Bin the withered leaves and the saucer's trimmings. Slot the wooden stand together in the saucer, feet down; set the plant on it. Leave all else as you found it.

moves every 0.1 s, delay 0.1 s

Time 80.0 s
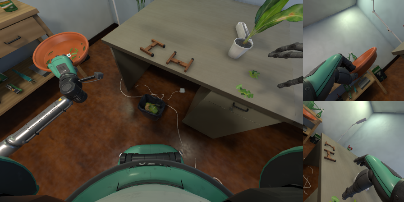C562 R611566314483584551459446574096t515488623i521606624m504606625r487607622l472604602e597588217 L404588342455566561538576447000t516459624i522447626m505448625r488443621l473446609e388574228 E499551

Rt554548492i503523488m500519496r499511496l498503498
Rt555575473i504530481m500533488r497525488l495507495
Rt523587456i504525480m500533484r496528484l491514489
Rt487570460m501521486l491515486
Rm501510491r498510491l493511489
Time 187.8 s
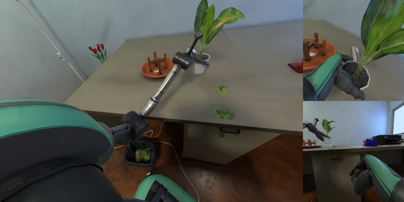C547 R583627239469557576561450562000t521544581i518547624m507544575r490540566l478539560e516589149 L555572388580553528533500406096t516515622i522398624m503408626r482414624l464428611e469587301 E538536

L478465514500498499500e494487517
L468474521500497499500
L462482526500497499500
L460487528501497500500
L459491528501497500500
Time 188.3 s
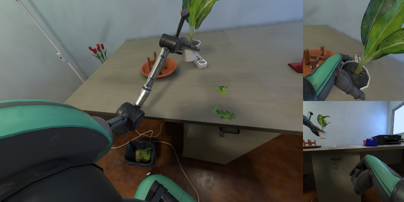C547 R583627239469557576561450562000t521544581i518547624m507544575r490540566l478539560e516589149 L539559400579553531537500407096t516515622i522398624m503408626r482414624l464428611e463582308 E538536

L459491527500497499500
L458493526500497499500
L458495526500497500500e480492508
L458497526500497500500e480492508
L457498527501496499500e482492507
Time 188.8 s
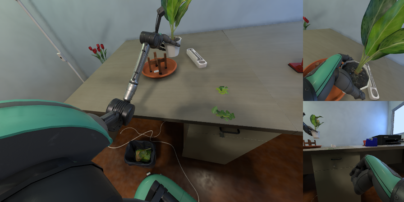C547 R583627239469557576561450562000t521544581i518547624m507544575r490540566l478539560e516589149 L517557414578552535541499409096t516515622i522398624m503408626r482414624l464428611e453578312 E538536

L457500526
L458500525500497500500
L465499520500497500500
L474499515
L487499507
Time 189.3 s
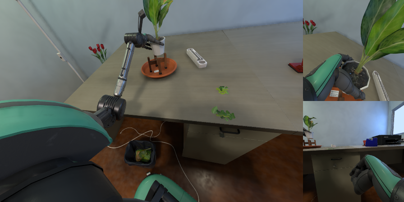C547 R583627239469557576561450562000t521544581i518547624m507544575r490540566l478539560e516589149 L498557426577551539545499411096t516515622i522398624m503408626r482414624l464428611e447574315 E538536

L495499502500499500500
hold
hold
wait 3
L499504502500500501500
L499509504
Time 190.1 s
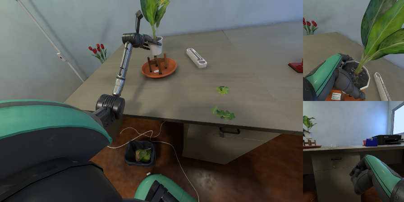C547 R583627239469557576561450562000t521544581i518547624m507544575r490540566l478539560e516589149 L496558427577551539546499411096t516515622i522398624m503408626r482414624l464428611e446574315 E538536

L499513503500500501500
L499513501
L499513500
L500510499
L500506499
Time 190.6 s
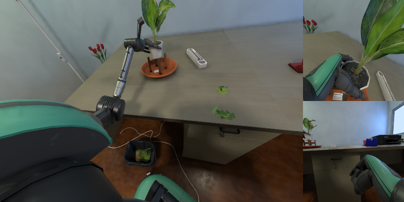C547 R583627239469557576561450562000t521544581i518547624m507544575r490540566l478539560e516589149 L496565428576552539546500411096t516515622i522398624m503408626r482414624l464428611e446576314 E538536

hold
hold
hold
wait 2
L500497499
hold
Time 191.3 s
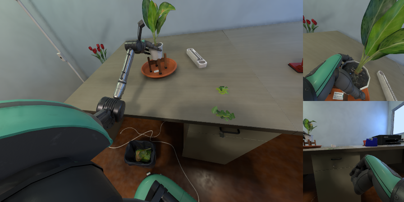C547 R583627239469557576561450562000t521544581i518547624m507544575r490540566l478539560e516589149 L496566428576552539546500411096t516515622i522398624m503408626r482414624l464428611e446576313 E538536

hold
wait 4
L500500499
L500502499
L500504500
L499504500
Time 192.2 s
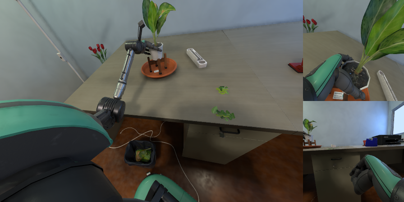C547 R583627239469557576561450562000t521544581i518547624m507544575r490540566l478539560e516589149 L496567428576552539546500411096t516515622i522398624m503408626r482414624l464428611e446577313 E538536

L499504499
L499503499
L500503499501500501500
L500504499
L500506500
